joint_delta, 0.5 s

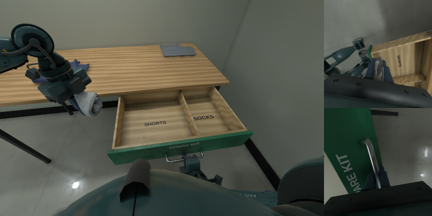R joints 4 45 -73 128 -40 -76 -4, 319 -147 690, 82 -1 -57, -57 0 -82, 12. L joints 94 51 -83 107 -78 95 118, 428 194 944, -7 -12 -99, 87 -50 0, 15. Torso joints 311. Base. Head -9 46. Camera 110 -12 1240, 69 -11 -72, -15 -99 0

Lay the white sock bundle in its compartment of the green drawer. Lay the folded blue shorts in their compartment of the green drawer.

R496501499506505499502497 L500501500501500499501493 B500500500 E500499
